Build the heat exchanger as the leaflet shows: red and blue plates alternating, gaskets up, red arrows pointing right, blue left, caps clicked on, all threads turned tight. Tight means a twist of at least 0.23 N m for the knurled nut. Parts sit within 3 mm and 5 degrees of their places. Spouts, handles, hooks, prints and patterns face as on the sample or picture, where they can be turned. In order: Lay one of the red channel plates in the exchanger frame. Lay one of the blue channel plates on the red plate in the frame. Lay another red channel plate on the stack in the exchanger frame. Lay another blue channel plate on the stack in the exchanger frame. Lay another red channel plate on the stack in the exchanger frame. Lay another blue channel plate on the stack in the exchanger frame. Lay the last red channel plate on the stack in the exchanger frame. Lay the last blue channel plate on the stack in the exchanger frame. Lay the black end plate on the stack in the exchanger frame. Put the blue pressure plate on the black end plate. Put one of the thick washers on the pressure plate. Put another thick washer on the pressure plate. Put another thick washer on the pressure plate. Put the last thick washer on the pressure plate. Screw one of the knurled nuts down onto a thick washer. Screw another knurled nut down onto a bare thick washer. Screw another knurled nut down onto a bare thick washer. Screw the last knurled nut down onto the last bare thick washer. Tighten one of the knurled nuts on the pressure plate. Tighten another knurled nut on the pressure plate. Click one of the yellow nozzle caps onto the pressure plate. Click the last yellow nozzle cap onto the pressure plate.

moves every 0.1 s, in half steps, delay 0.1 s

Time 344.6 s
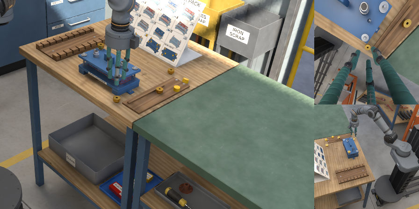C534 R483710598499600500580500560043e432609606

R500556500501458498500
R499534504501476498500
R500516500501490498500
hold
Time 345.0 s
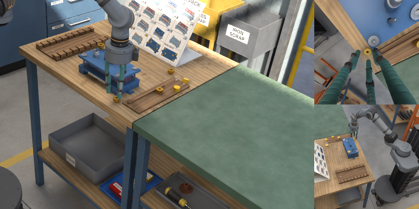C534 R483722598499600500556500583043e436615605

R500502500
hold
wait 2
R502506501
R504516499
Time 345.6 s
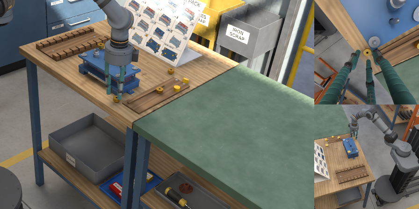C534 R483723598500600500555500584043e436615605

R504524499
R502528499498500499500
R500522500
R500514500
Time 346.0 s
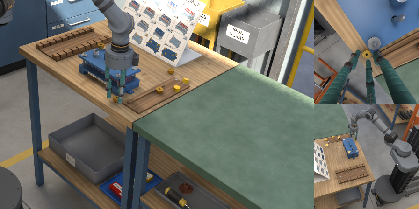C534 R484728598500600500555500584042e438619605

R500506500
hold
R500500500
R500500500500500500475
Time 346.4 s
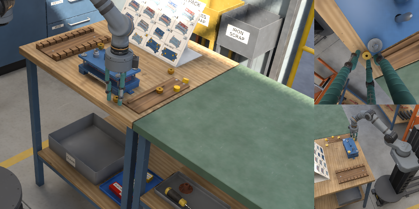C534 R484730598500600499555500584043e438620605

hold
hold
hold
hold
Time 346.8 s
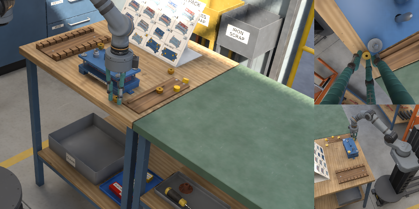C534 R484730598500600499555500584028e438620605

hold
hold
hold
hold
